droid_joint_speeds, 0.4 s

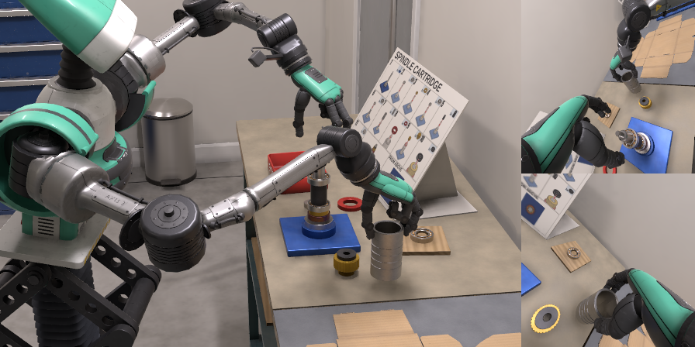R joints 84 32 -64 80 -118 70 -160, 648 -98 123, 0 0 -100, 92 40 0, 51, tips 16 13 124, 24 79 126, 6 79 126, -10 43 56, -22 42 50. L joints 132 48 -105 110 92 -61 38, 511 86 233, 1 0 -100, -89 46 -1, 74, tips 15 -2 125, 24 -91 125, 6 -91 125, -10 -40 66, -22 -39 60. Torso joints 232. Camera 600 -1528 875, -12 91 -41, 99 12 -2

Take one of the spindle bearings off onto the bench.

[-0.02, 0.00, -0.01, -0.01, -0.02, -0.01, 0.02, 0.63, 0.000, 0.000, 0.000, 0.000, 0.000, 0.000, 0.000, 0.000, 0.000, 0.000, 0.000, 0.000, 0.000, 0.000, 0.000, 0.00, 0.00, 0.00, 0.00, 0.00, 0.00, 0.00, 0.22, 0.000, 0.000, 0.000, 0.000, 0.000, 0.000, 0.000, 0.000, 0.000, 0.000, 0.000, 0.000, 0.000, 0.000, 0.000, 0.000]
